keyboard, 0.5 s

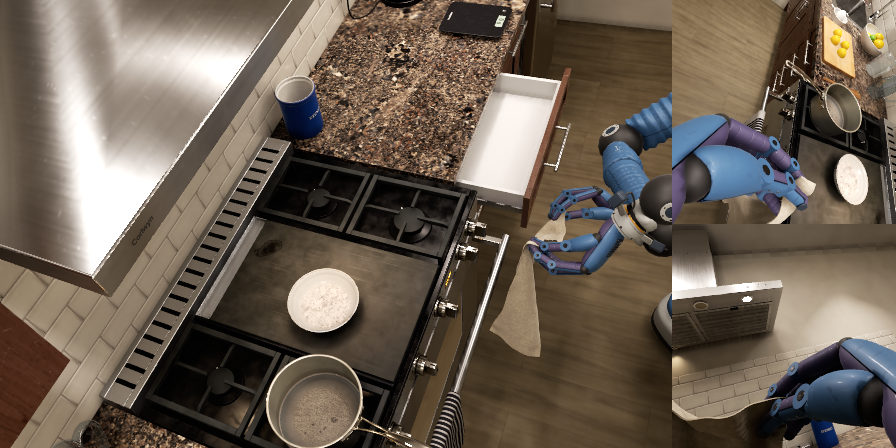R 287 1143 818, -99 5 -16, -15 -65 74, 0, tips 14 34 144, 23 45 143, 6 48 143, -11 42 138. L 209 1026 679, -85 30 44, 17 -64 75, 0, tips 13 -38 143, 23 -47 142, 6 -48 142, -10 -42 138. Camera 2310, -14 79 60, 99 17 0

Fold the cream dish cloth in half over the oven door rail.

R> a2 r29 w35 i18 q4 l8 L> a7 f13 w9 i9 q2 l5
